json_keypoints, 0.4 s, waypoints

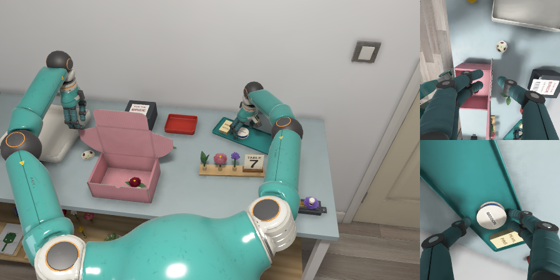R 688 -371 30, 17 6 -98, -36 93 -1, 65, tips 0 -42 146, 12 41 147, -12 41 147. L 646 239 241, -1 0 -100, 94 -34 -1, 24, tips 0 21 146, 12 -20 147, -12 -20 147. Base. Camera -336 1 1068, 68 -15 -71, -22 -97 0
{"right": {"points": [667.4, -378.1, 148.2, 703.8, -411.1, 30.6, 672.9, -331.5, 29.8], "thumb": [0.0, -41.8, 145.7], "index": [11.5, 40.7, 146.8], "middle": [-11.5, 40.8, 146.6]}, "left": {"points": [646.9, 238.3, 361.2, 666.8, 231.3, 241.0, 625.4, 246.1, 241.3], "thumb": [0.0, 21.3, 145.7], "index": [11.5, -19.7, 146.6], "middle": [-11.5, -19.7, 146.6]}, "base": [0.0, 0.0, 0.000]}

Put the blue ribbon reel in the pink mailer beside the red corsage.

{"right": {"points": [667.8, -377.3, 140.4, 702.6, -405.6, 22.8, 675.2, -335.1, 22.1], "thumb": [0.0, -33.8, 145.7], "index": [11.5, 32.5, 146.5], "middle": [-11.5, 32.8, 146.6]}, "left": {"points": [647.0, 238.4, 361.3, 667.1, 231.2, 241.1, 625.2, 246.2, 241.5], "thumb": [0.0, 22.0, 146.1], "index": [11.5, -20.1, 147.0], "middle": [-11.5, -20.1, 147.0]}}
